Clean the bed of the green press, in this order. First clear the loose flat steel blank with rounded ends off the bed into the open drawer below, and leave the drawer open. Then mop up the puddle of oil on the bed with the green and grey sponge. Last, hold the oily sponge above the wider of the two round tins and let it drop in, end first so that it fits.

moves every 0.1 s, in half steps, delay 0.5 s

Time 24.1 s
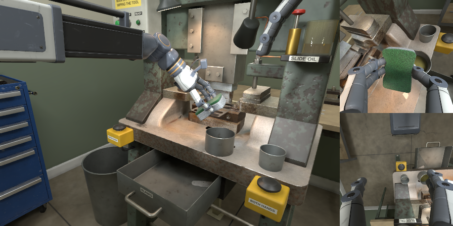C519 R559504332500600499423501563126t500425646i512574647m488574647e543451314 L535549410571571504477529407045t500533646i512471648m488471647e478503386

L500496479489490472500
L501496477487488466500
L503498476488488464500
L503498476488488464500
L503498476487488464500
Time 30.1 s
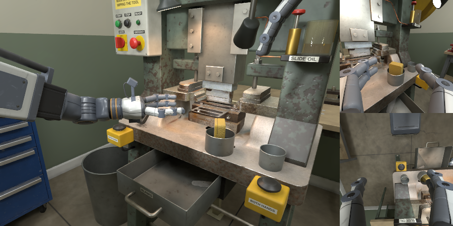C519 R559504332500600499423501563126t500425646i512574647m488574647e543451314 L505545390598500519519500402083t500551646i512451647m488451647e437533357

hold
hold
hold
hold
hold
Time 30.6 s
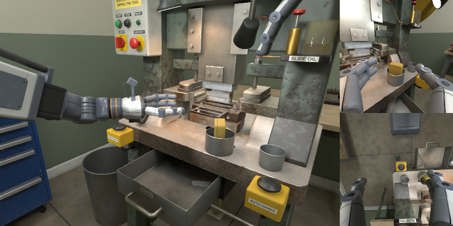C519 R559504332500600499423501563126t500425646i512574647m488574647e543451314 L505545390598500519519500402083t500551646i512451647m488451647e437533357

hold
hold
hold
hold
hold
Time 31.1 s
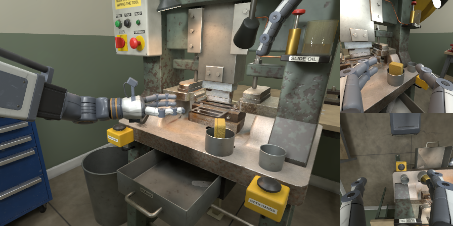C519 R559504332500600499423501563126t500425646i512574647m488574647e543451314 L505545390598500519519500402083t500551646i512451647m488451647e437533357

done
